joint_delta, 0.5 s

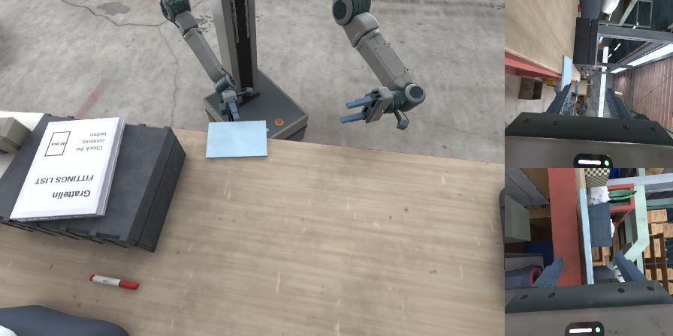R joints -34 0 97 -142 -34 57, 362 -310 694, 94 -34 0, 0 0 100, 90. L joints 38 -7 35 80 -105 -17, 602 -43 800, -36 -93 0, 0 0 100, 60. Torso joints 730. Camera 868 -562 1433, -40 23 -89, 58 81 -5

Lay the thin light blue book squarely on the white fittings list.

R500500500501501499422
